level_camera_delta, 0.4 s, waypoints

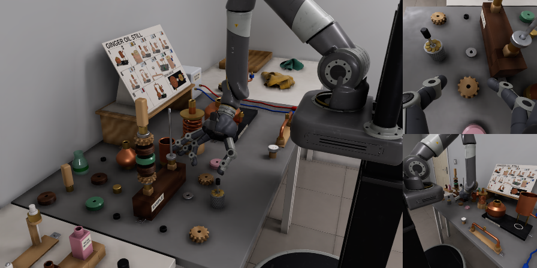R 17 628 1046, -36 73 -58, -86 -2 51, 76, tips 0 -56 176, 30 124 157, 0 44 178, -30 124 157. Base. Camera 1477, 0 44 90, 100 0 0

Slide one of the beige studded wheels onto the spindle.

R499504500501501500484t500509500i500498503m500490499r500496504 B500500501
